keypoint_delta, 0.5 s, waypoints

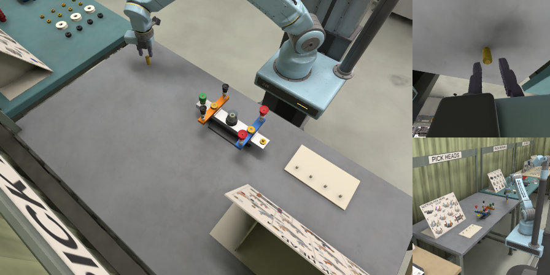R -222 719 809, 0 100 1, -99 0 16, 29. Base. Camera 775, 1 86 50, 100 -1 0

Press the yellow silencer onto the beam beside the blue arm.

R497526500500499501500500501 B500500500
